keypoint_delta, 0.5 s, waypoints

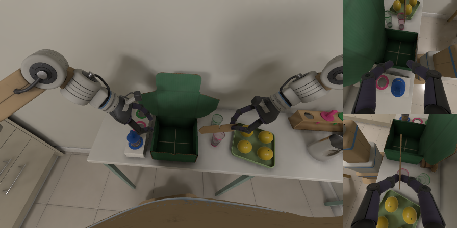R 232 477 292, -61 79 -4, -8 -1 100, 0, tips 0 -7 145, 0 7 146. L -78 444 282, 59 80 8, 13 0 -99, 29, tips 0 23 146, 0 -22 147. Base. Head -8 54. Camera 1516, 0 81 59, 100 0 0

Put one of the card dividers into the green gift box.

R361502506502500495500499495t500511495i500484492 L500500500501500499501500499t500500500i500500500 B500500500
